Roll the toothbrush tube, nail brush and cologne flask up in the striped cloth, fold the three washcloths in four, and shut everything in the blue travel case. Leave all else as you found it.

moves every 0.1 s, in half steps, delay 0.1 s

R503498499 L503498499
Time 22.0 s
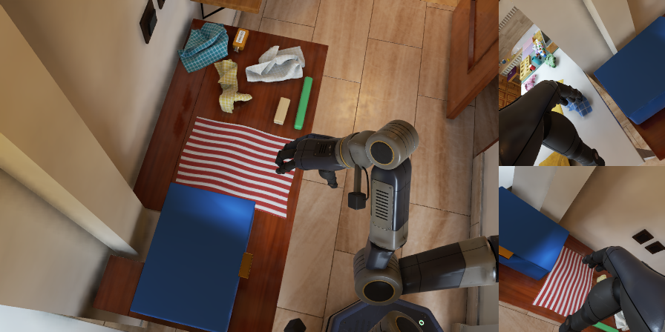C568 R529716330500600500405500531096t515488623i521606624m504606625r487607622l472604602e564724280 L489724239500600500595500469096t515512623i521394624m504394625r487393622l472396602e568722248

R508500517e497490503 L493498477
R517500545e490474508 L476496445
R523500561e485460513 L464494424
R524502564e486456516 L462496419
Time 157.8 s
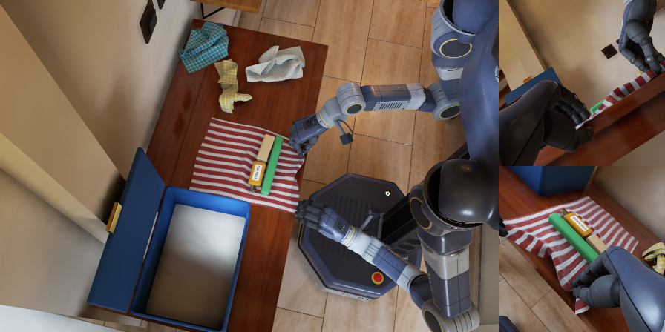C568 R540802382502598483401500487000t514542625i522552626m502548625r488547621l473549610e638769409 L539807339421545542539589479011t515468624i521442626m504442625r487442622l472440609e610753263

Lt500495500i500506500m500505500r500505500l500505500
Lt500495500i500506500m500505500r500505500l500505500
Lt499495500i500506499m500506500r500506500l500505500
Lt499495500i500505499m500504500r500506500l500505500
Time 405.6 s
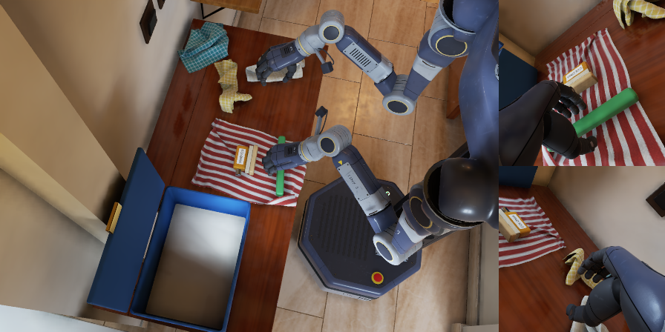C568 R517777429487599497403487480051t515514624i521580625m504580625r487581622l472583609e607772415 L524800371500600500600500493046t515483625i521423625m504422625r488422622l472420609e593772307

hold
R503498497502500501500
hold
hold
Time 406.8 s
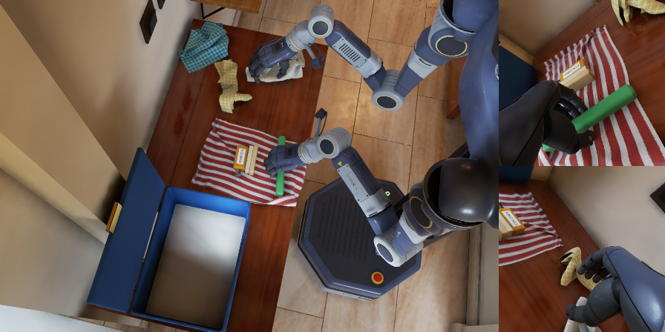C568 R513777431491600498403491479051t515514624i521580625m504580625r487581622l472583609e602771417 L524802371500600500600500493027t515474625i521432625m504432625r488432622l472430609e594772306

Lt500495500i500505500m500505500r500506500l500505500
Lt500501500i500505500m500505500r500506500l500505500
Li500499500m500502500r500500499l500505500
Lt500494498i500503499r500503499l500504500
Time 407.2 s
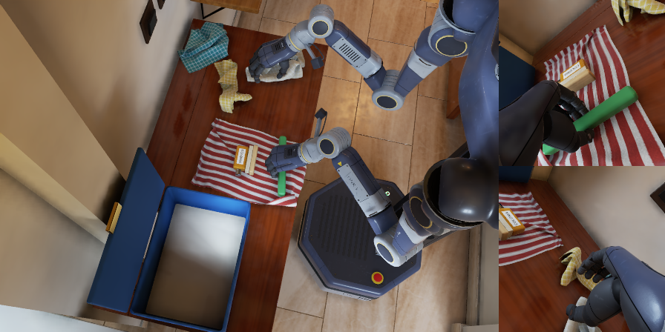C568 R513777431491600498403491479051t515514624i521580625m504580625r487581622l472583609e602771417 L524802371500600500600500493020t515472625i521437626m504437625r487438622l472436609e594772306

Lt500486496i500505498m500500499
Lt501482495i500508497m500502498r500502499
Lt501484496m500503499r500503499
Li499509498m500504499
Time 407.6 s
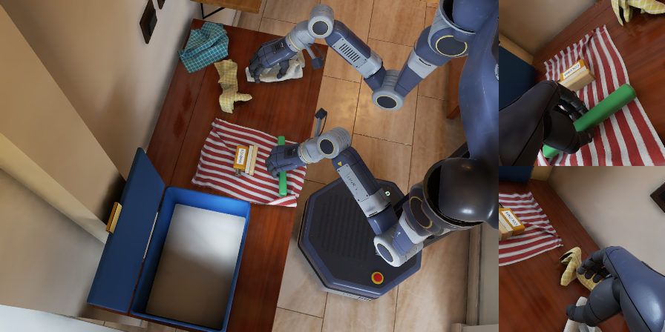C568 R513777431491600498403491479051t515514624i521580625m504580625r487581622l472583609e602771417 L524802371500600500600500493018t516470624i521437625m504437625r487439622l472440609e594772306

Lt500486496
Lr501503499
hold
hold
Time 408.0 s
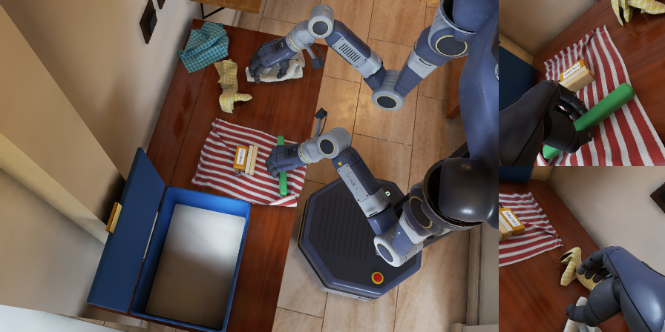C568 R513777431491600498403491479051t515514624i521580625m504580625r487581622l472583609e602771417 L524802371500600500600500493017t516469624i521437626m504438625r487439622l472440609e594772306

hold
hold
hold
hold
L494482499
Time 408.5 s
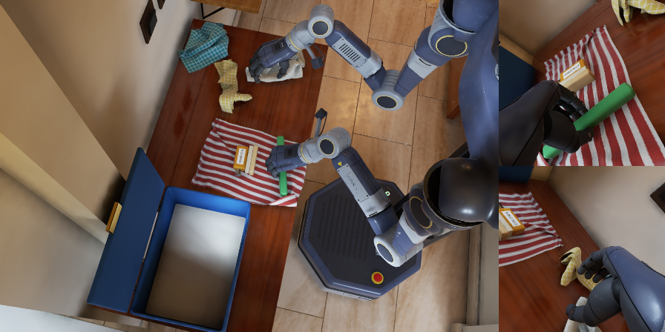C568 R513777431491600498403491479051t515514624i521580625m504580625r487581622l472583609e602771417 L524802371500600500600500493017t516469624i521437626m504438625r488439622l472440609e594772306

L487466501500502500500
L486460502t499486496i500510497
L484462501500502500500
L472472503500504500500
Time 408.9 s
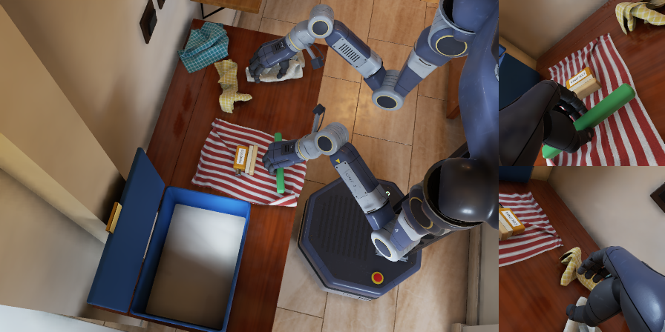C568 R513777431491600498403491479051t515514624i521580625m504580625r487581622l472583609e602771417 L521795372500600500600500492017t516470624i521437626m504438625r488440622l472440609e592772310

L462482502500506500500
L458486505500506500500
L458486505500506500500
L458488505500506500500
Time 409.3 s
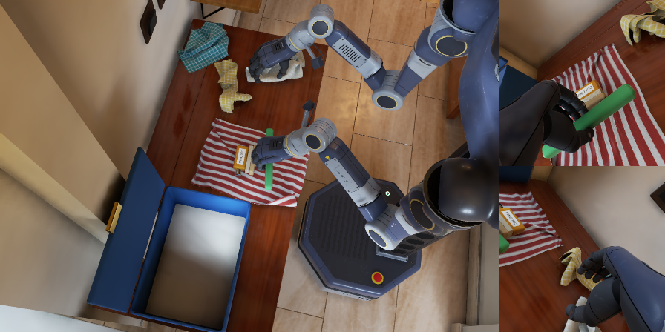C568 R513777431491600498403491479051t515514624i521580625m504580625r487581622l472583609e602771417 L513791373500600500599500488017t516470624i521437626m504438625r488440622l472440609e589772317

L458488505502506501500
L461494504501504503500
L467502505499504502500
L470506504500504500500
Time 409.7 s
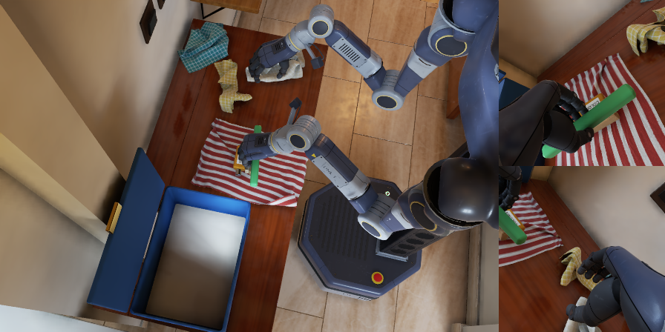C568 R513777431491600498403491479051t515514624i521580625m504580625r487581622l472583609e602771417 L503790374500600500599500484017t516470624i521437626m504438625r488440622l472440609e584771323

L468506503502504501500
L468508503500504500500
L472506503500504500500e488494521
L484502501t498486496
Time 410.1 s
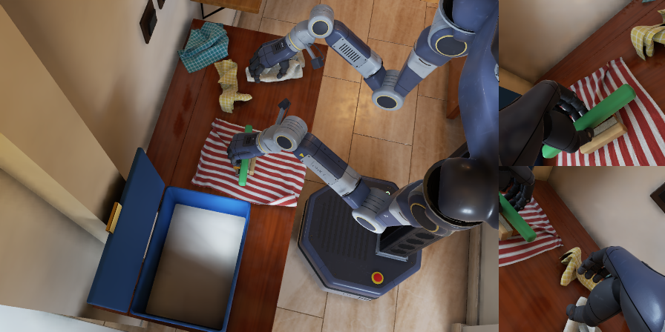C568 R513777431491600498403491479051t515514624i521580625m504580625r487581622l472583609e602771417 L496792375501600500598499480017t516470624i521437626m504438625r488440622l472440609e581770327

hold
R503498499
hold
hold
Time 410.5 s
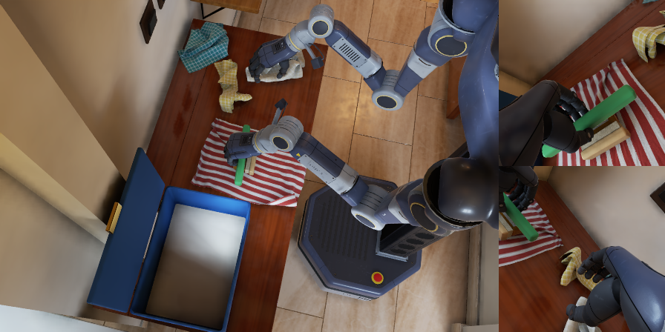C568 R513777431491600498403491479051t515514624i521580625m504580625r487581622l472583609e602771417 L495792376500600500598500480017t515470624i521437626m504438625r488439622l472440609e580769329

L501502498
L501506498
L503508499
L503508499
L503508499
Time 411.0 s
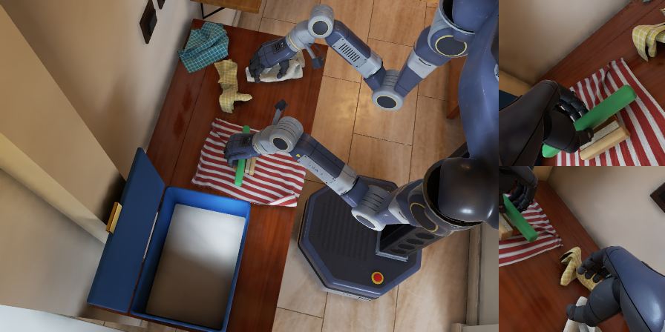C568 R513777431491600498403491479051t515514624i521580625m504580625r487581622l472583609e602771417 L494793376500600500598500480017t515470624i521437626m504438625r488439622l472440609e580769328

L501508498
L501506498
L501506498
L503506499
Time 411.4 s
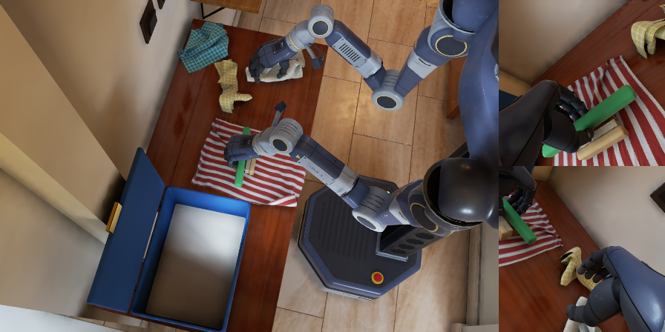C568 R513777431491600498403491479051t515514624i521580625m504580625r487581622l472583609e602771417 L494795376500600500598500480017t515470624i521437626m504438625r488439622l472440609e581770328

L503506499
hold
hold
L501504498t500487496i500509497
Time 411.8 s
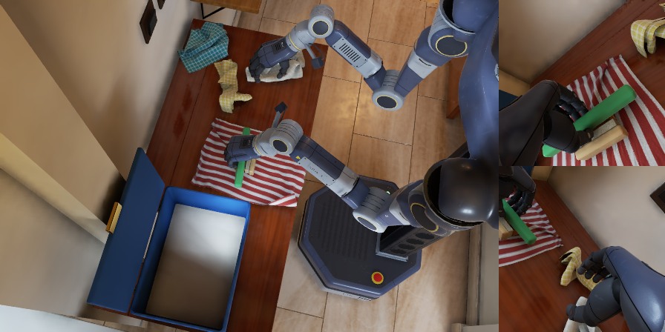C568 R514777431491600498403491479051t515514624i521580625m504580625r487581622l472583609e602771417 L494796376500600500598500480017t515470624i521438626m504438625r488439622l472440609e581770327

Lt500494499i500504499m500501500r500501500
L501502498t500501500i500499500m500499500r500499500
L501502498t500502500i500498500m500498500r500498500l500498500
Lt500503500i500497500m500497500r500497500l500496500
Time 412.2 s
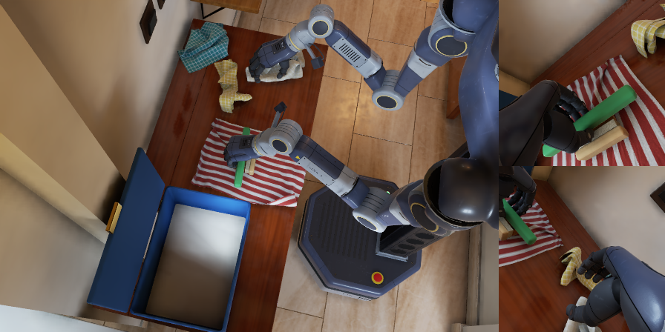C568 R513777431491600498403491479051t515514624i521580625m504580625r487581622l472583609e602771417 L494796376500600500598500480019t515471625i521437626m504437625r488439622l472440609e581770328

L500502500t500504500i500496500m500496500r500496500l500495500
L500500500t500506500i500494500m500494500r500493500l500491500
L501500498t500506500i500496500r500494500l500491500
Lt500506500
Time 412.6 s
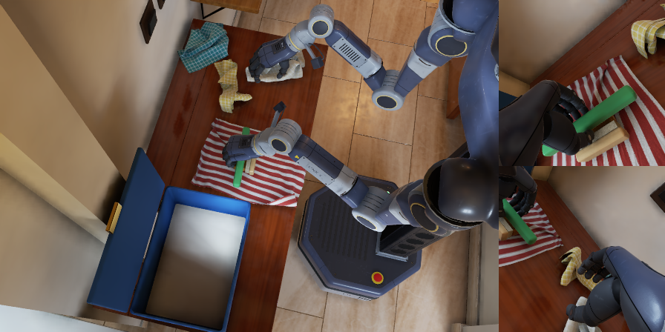C568 R513777431491600498403491479051t515514624i521580625m504580625r487581622l472583609e602771417 L494796376500600500598500480026t515474624i521432626m504433625r488434622l472434609e580769328

hold
hold
hold
hold
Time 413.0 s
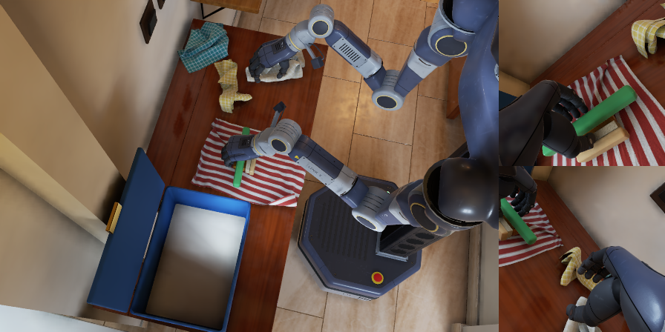C568 R513777431491600498403491479051t515514624i521580625m504580625r487581622l472583609e602771417 L494796376500600500598500480033t515478624i521430626m504430625r488430622l472427609e580769328

L501486498t500501501
L501474498
L500468500t500498500
L503468499t500497500
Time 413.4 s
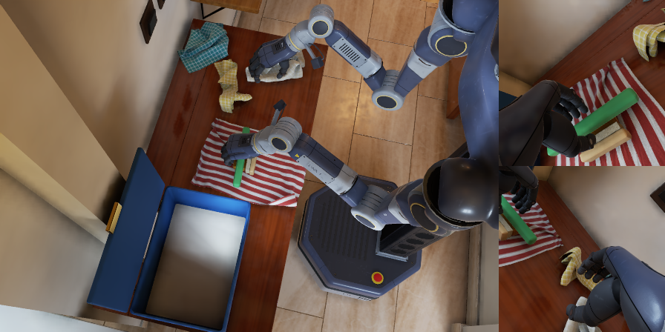C568 R513777431491600498403491479051t515514624i521580625m504580625r487581622l472583609e602771417 L494793376500600500598500480034t515479625i521430626m504430625r488430622l472427609e580769329

L503466499
L501468498
L501482498
hold
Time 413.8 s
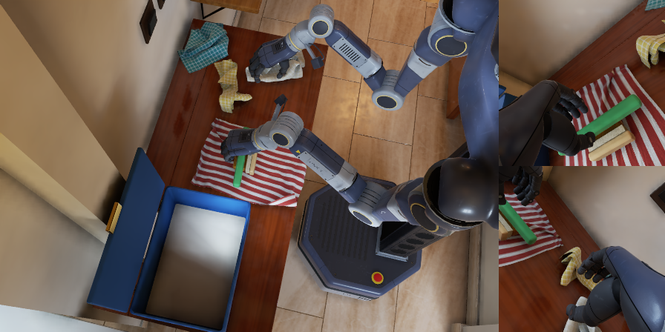C568 R513777431491600498403491479051t515514624i521580625m504580625r487581622l472583609e602771417 L494786376500600500598500480032t515477625i521430626m504430625r488430622l472427609e578768331

hold
R484504482t500504500i500496500m500496500r500496500l500496500 L492498490501502503500t500503500i500496500m500497500r500496500l500497500
R466508465t501509500m500498500 L481496478t500506500i500494500m500494500r500493500l500494500
R459508459501502498500t500503500m500497500l500497500 L477496472
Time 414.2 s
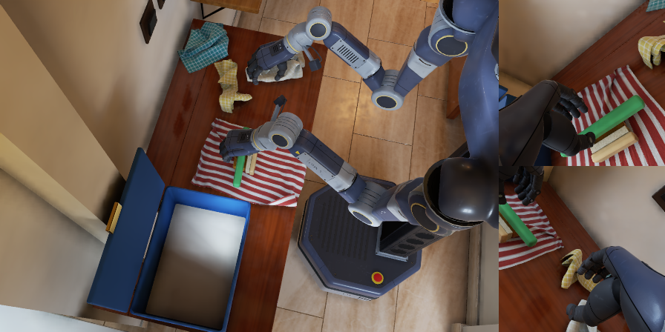C568 R511778429491600498403491479048t515516624i521578625m504579625r487579622l472580609e601771417 L492786374499600500598501479035t515478625i521428626m504428625r488428622l472426609e578768331

R459506459t500508499i500496500m500498500 L477496472501500503500
R461506460t500498500i499500500 L479496473
R461506460500500500500i500501500 L479496473501500503500
R461508460501500498500 L478496475501502503500
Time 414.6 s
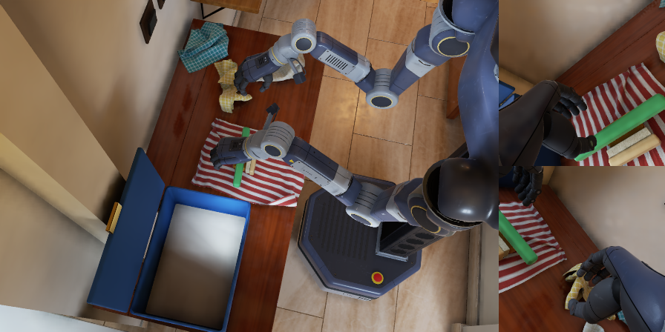C568 R501780420493600498402492480040t515521624i521575625m504576625r487577622l472579609e596770418 L487785369498600500598502479043t515482625i521424626m503424625r488423622l472422609e576768330

R461508460t500498500 L478496475
R461508460500502500500 L479496473501500503500
R461508460500502500500 L479496473
R461506460 L479496473501500503500
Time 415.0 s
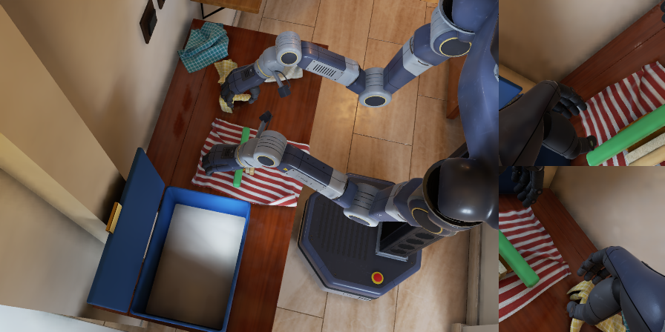C568 R492782411494600499402494480044t515518624i521577625m504576625r487577622l472579609e590768418 L482785363496600501598504478043t515482625i521424626m503424625r488423622l472422609e574768330

R464506464501500498500 L481496478
R479504479 L489496486499500502500
hold
R503498499
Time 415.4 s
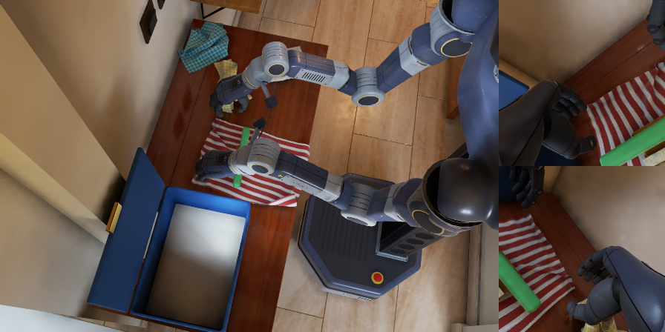C568 R485783405495600499402495480044t515518624i521577625m504576625r487577622l472579609e583765417 L478784359495600501597505478043t515482625i521424626m503424625r488423622l472422609e572767330

hold
hold
hold
R490508498496504498500t500503500i500498500r500496500l500496500 L488508503503502499500t500495500i500502500m501501500r500504500l500504500
R478516495495508498500t501513498i500493499m500497499 L473516507506502496500t501489498i499505499m501503499
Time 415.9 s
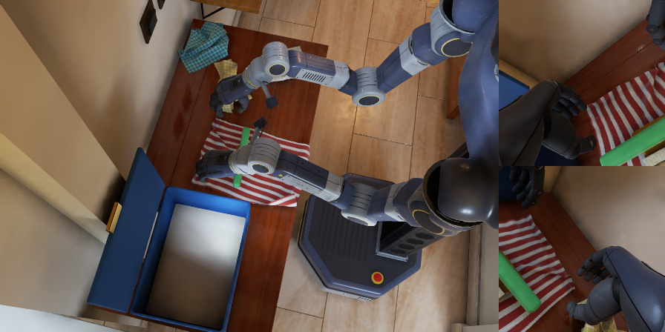C568 R486783405495600499402495480044t515518624i521577625m504576625r487577622l472579609e583766417 L478784359495600501597505478043t515482625i521424626m503424625r488423622l472422609e572767330

R473520492493510497500t500503500i500498500m500499500 L468518507506500496500t500495500i500502500m500501500l500503500
R473520492493508497500t501513497i499493499m500495499 L468518507506500496500t500491498i500505499m500503499
R475518493494508499500t499496501i500500501m500498501 L468518507508500497500t499504500i500500501m500502500
R475518493494510499500t500504500i500497500m500499500 L470516508508500497500t500504500i499500500
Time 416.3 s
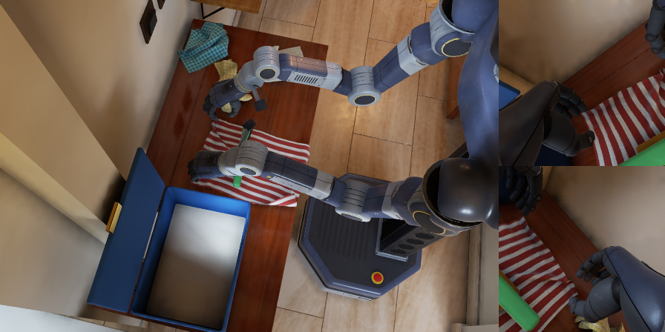C568 R480788404498600494401497487033t516525624i521572625m504574625r487573622l472575609e580764416 L471788361498600505597503477033t515474624i521428625m504426625r488427622l472425609e567765332

R475520491493510497500t499493502i500502501m500500501 L470516508506500496500t500506501i500498500
R475518491493508497500 L470516508506500496500
R475518493493508497500i500502500 L470516508506500496500
R476518494495508498500t500498500 L471516506505500498500
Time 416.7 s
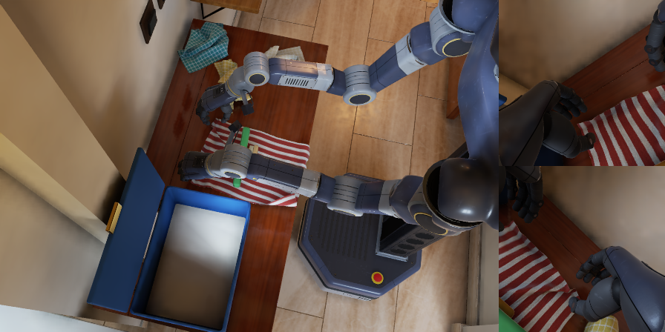C568 R474792402499599489400499494033t515523625i521571626m504572625r487573622l472575609e575761415 L464792364502599511597500477036t515478624i521428625m504428625r488427622l472425609e561762334

R486510496 L483508503504500500500
hold
L504498500
hold
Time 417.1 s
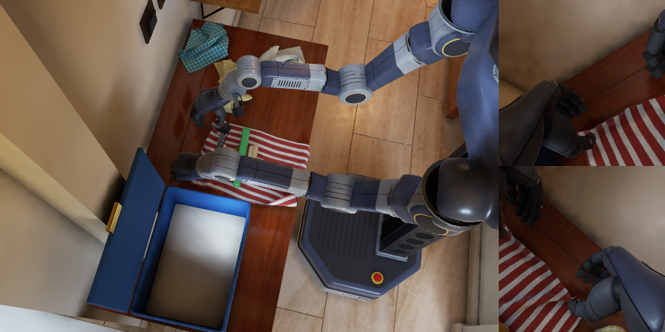C568 R470795401500599486400500498036t515522625i521572625m504572626r487573622l472575609e573760415 L459794365503599514597500477036t515479624i521427625m504428625r488427622l472425609e558760335

hold
hold
R500508500 L500506500
R503516499 L502514501
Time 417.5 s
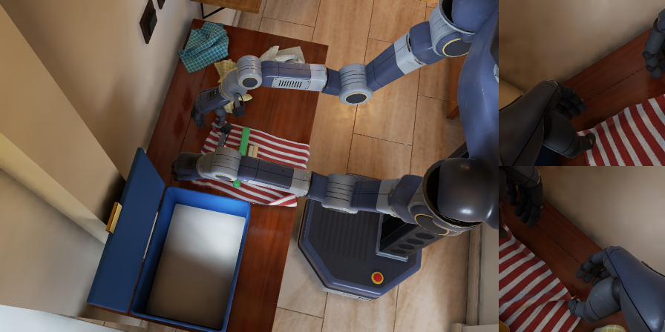C568 R470795401500599486400500498036t515522625i521572625m504572626r487573622l472575609e573760415 L460795365503599514597500477036t515479624i521427625m504428625r488427622l472425609e558760335

R503518499 L503518499
R503516499 L503518499
R503516499 L503518499
R503518499 L503518499
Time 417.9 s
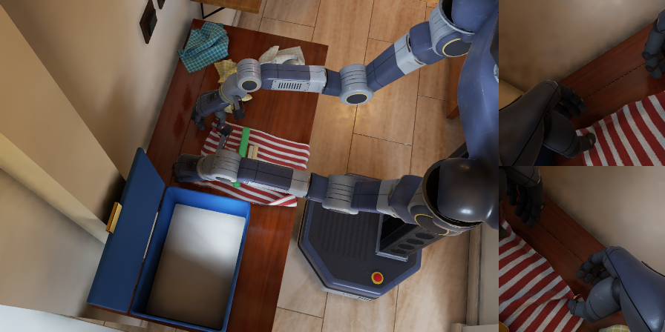C568 R470799401500599486400500497036t515522625i521572625m504572626r487573622l472575609e573760415 L460798365503599514597500477036t515479624i521427625m504428625r488427622l472425609e559760335

R500516500 L503518499
R502514501 L502516501
R502508501
L503500499
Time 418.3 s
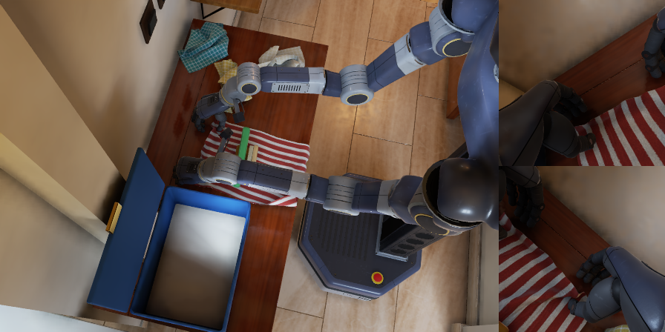C568 R470803401500599486400500497036t515522625i521572625m504572626r487573622l472575609e574760415 L460803365503599514597500477036t515479624i521427625m504428625r488427622l472425609e559761334

R503500499
Rm500501500
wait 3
R504500500
hold
hold
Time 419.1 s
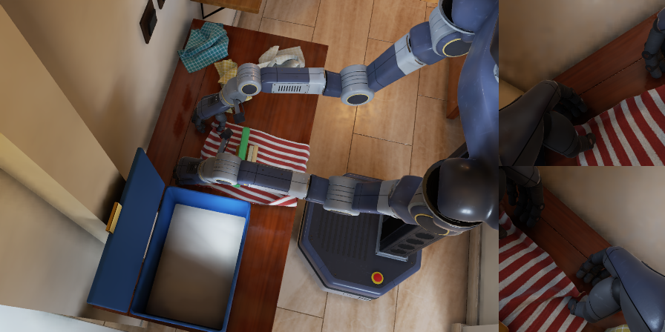C568 R470803401500599486400499498036t515522625i521572625m504573625r487573622l472575609e574761415 L460803365503599514597500477036t515479624i521427625m504428625r488427622l472425609e559761334

hold
L500500500
hold
R503502499 L503502499
Rm499500500
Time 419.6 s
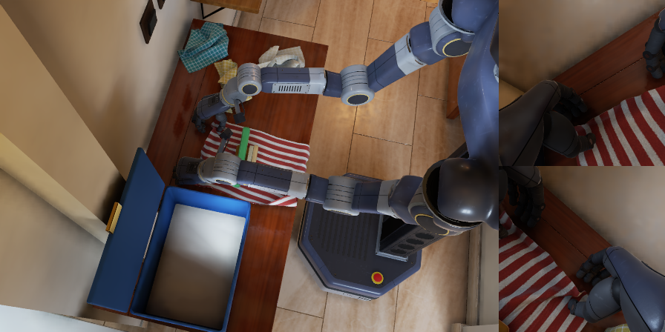C568 R470803401500599486400499497036t515522625i521572625m504573625r487573622l472575609e574761415 L460803365503599514597500477036t515479624i521427625m504428625r488427622l472425609e559761334

L502500501
L502502501
Lm500500501
R502502501498502499500m500499500 L502504501
Lm500499501
hold
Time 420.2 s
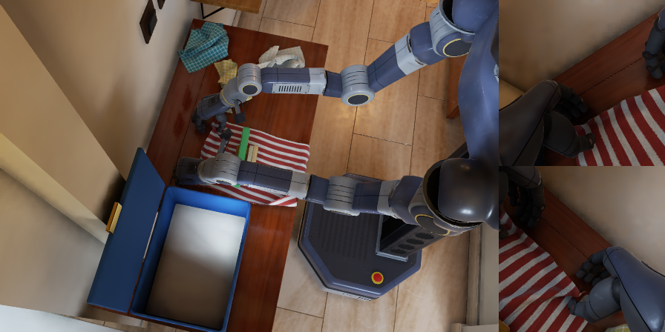C568 R470803401499599486400499498036t515522625i521572625m503573625r487573622l472575609e574761415 L460803365503599514597501477036t515479624i521427625m504429625r488427622l472425609e559761334

Rm501499501 Lm499498501
Lm499497501
hold
R505502498t500506500i500495500m500495500r500494500l500495500 L505504498t500495500i500504500m500503501r500506500l500505500
R507504499 L508504497
R509504500i500495500m500494500r500494500l500495500 L510504498i500504500m500504500r500506500l500505500
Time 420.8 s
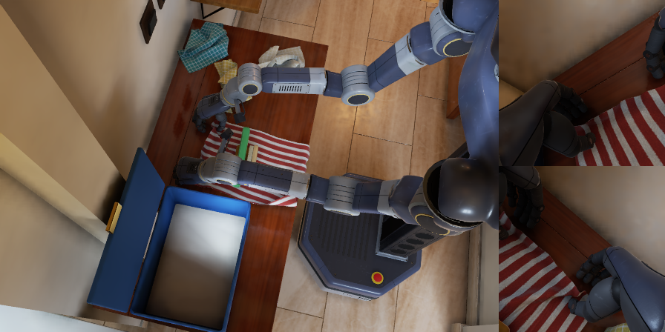C568 R471803401499599486400499498031t515524625i521570625m504570625r487570622l472572609e574761415 L460803365502599514597501477032t515476624i521429625m504429625r488430622l472428609e559761334

R509502500t500505500i500495500m500495500r500494500l500495500 L512504499t500496500i500504500m500505500r500506500l500505500
R509502500t500505500i500495500m500495500r500494500l500495500 L512504499t500496500i500504500m500505500r500506500l500505500
R511502500i500495500m500495500r500494500l500495500 L510504498t500496500i500504500m500504500r500506500l500505500
R511502500t500505500i500494500m500495500r500494500l500495500 L511504496t500496500i500504500m500505500r500506500l500506500
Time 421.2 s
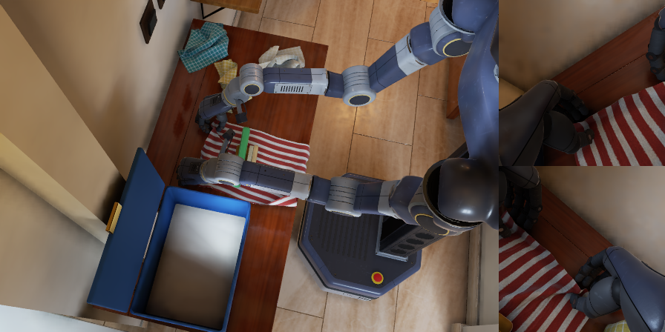C568 R472803401499599486400499498019t515531625i521564626m504565625r487563622l472566609e575761415 L461803365502599514597501477022t515471624i521434625m504434625r488437622l472434609e560762333

R509502500t500505500i500495500m500496500r500494500l500495500 L511504496t500496500i500504500r500506500l500506500
R509502500t500505500i500494500m500496501r500494500l500495500 L510504498t500496500i500505500m500504500r500506500l500506500
R509502500t500505500i500494500m500496501r500494499l501495500 L510502498t500496500i500505500m500504501r500506499l500506500
R509502500t500505500i500494500m500496501r500494499l501495500 L512504499t500496500i500505500m500504501r500506499l500506500
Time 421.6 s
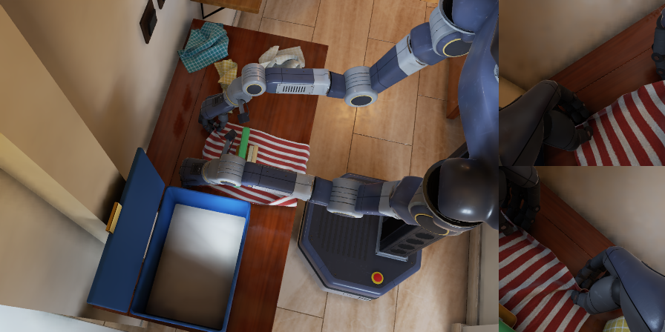C568 R473803401499599486400499498007t515536625i521557626m504560625r487555622l472560609e577762415 L462803364502599514597501477013t515467624i521440625m504439625r488445622l472441609e562762333

R509504500t500505500i500494500m500495500r500494500l500495500 L510504498t500496500i500505500m500504500r500506500l500506500
R509504500t500505500i500494499m500495500r500495500l500495500 L510506498t500496500i500505500m500505500r500505500l500506500
R509504500t500507500i500493498m500495500r500496500l500495500 L510506498t500495500i500505500m500505500r500504500l501505500
Rt500507499m500495500l500495500 Lt499495500i500505500
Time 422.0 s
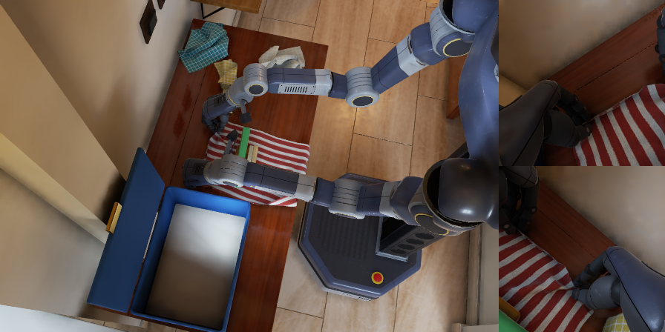C568 R475803401499599486400499498000t515540625i521552626m504554625r487548622l472554609e578763415 L464803364502599514597501477002t516462624i521445626m504445625r487452622l472449610e563763333

R506504501t500508498m500495500l500496500 L507506499t499495500i500505500m500504501
Rt500504498i499497499m500495500 Lt500494500i500506499m500504501
Rt501512497i499495498m500499499 L505506498t500493499i500506498m500504500
Rt502525492i498489496m500497498 Lt500496499m500505500
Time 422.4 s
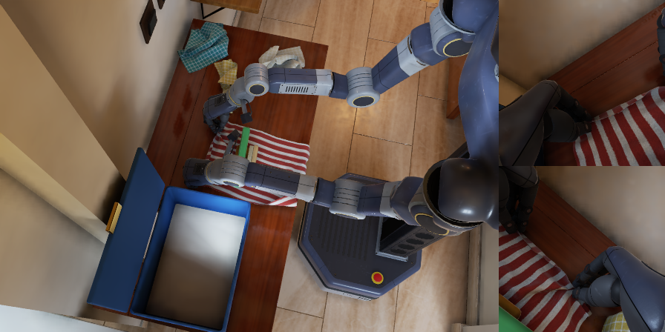C568 R475803401499599486400499498000t514540626i521552626m504549626r487547622l472549609e578763415 L464803364502599514597501477000t515460626i522448626m504449625r487453622l473451609e563763332

Rt504536485i498483493m500494496 Lt502485494i498509496m501503498
Rt505538482i498480491m500492496 Lt503474489i498515494m501506497
Lt505465482i497519491m501508495
Ri498480491 Lt504466483
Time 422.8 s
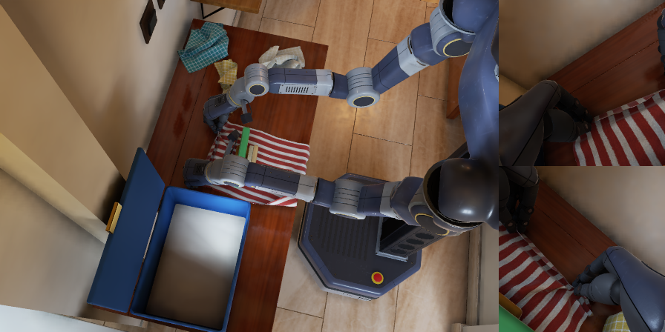C568 R475803401500599486400499498000t514545625i521552626m503551625r487547622l472549609e578763414 L464803364502599514597501477000t515459625i525450626m504449625r487453622l473451609e563763332

Li494517492
hold
Rt505532484 Li496519491
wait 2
R504492500 L508494497499498497500
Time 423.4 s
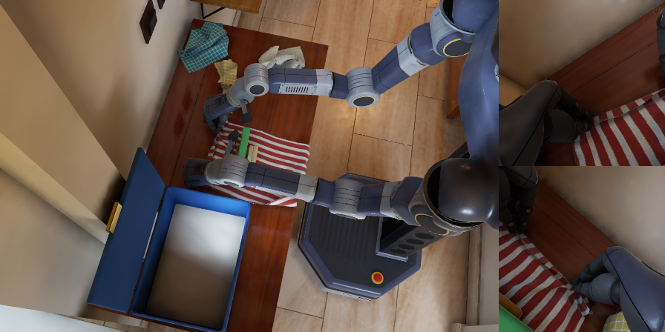C568 R475803401500599486400499498000t514547624i522554627m503550625r487547622l472549609e578763414 L464803364502599514597501477000t514458625i523450626m504449625r487453622l473451609e563763332

R507482499501500498500 L513484495
R507476499 L512474497
R509472500t504525489i498482493m502494497 L514472498t503474488i497515493m501507497
R514472498t502516494i498487495m502496498 L520472496t502483494i497511496m501504499
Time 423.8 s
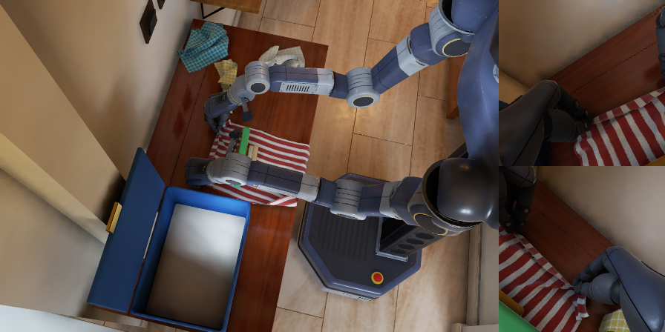C568 R476800401500599486400500498000t514547624i522554627m503550625r487547622l472549609e579763414 L466800363503599513598500478000t514458625i522450626m504449625r487453622l473451609e564764332

R520472496t502515494 L522470495t503484494i498510496
R522472495 L522470495t504484494
R522474495 L525472494i500511496
R525478494 L527476493
